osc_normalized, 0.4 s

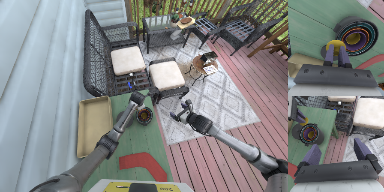R 400 -217 244, 59 44 -68, 60 -80 0, 94. L 446 49 150, 0 0 -100, -85 -52 -1, 16. Base. Camera 219 2 874, 40 1 -92, 4 -100 0

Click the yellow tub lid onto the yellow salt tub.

[0.000, 0.000, 0.000, 0.000, 0.000, 0.000, -0.99, -0.264, -0.223, -0.046, 0.004, 0.008, -0.162, 1.00, 0.000, 0.000, 0.000]
